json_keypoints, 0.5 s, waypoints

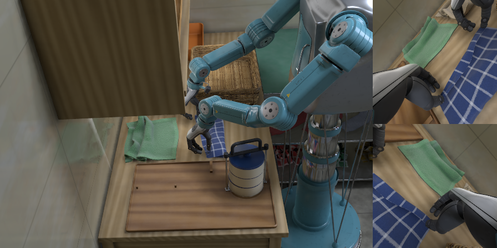R 519 -120 27, -31 -4 -95, 94 13 -31, 19, tips 15 30 124, 21 64 126, 4 64 125. L 479 99 30, -31 4 -95, -94 13 31, 19, tips 15 -30 124, 21 -64 125, 4 -64 125. Base. Camera 434 1413 1221, 6 -78 -63, -100 -2 -7
{"right": {"points": [556.3, -115.1, 140.7, 500.8, -122.9, 32.8, 537.9, -117.7, 20.5], "thumb": [14.8, 29.7, 124.4], "index": [20.9, 64.0, 125.6], "middle": [4.2, 64.2, 125.3]}, "left": {"points": [515.7, 93.8, 144.3, 460.3, 101.4, 36.3, 497.3, 96.1, 24.1], "thumb": [15.3, -29.9, 124.0], "index": [21.3, -64.0, 124.8], "middle": [4.2, -64.3, 125.0]}, "base": [0.0, 0.0, 0.000]}

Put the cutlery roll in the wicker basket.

{"right": {"points": [552.7, -110.3, 169.8, 493.0, -117.9, 62.6, 544.1, -111.2, 47.2], "thumb": [14.7, 20.7, 124.4], "index": [20.9, 73.3, 125.6], "middle": [4.1, 73.4, 125.4]}, "left": {"points": [523.3, 95.5, 180.8, 460.6, 104.1, 74.6, 516.7, 96.1, 57.3], "thumb": [15.2, -17.4, 124.0], "index": [21.3, -75.9, 124.8], "middle": [4.1, -76.2, 125.0]}}
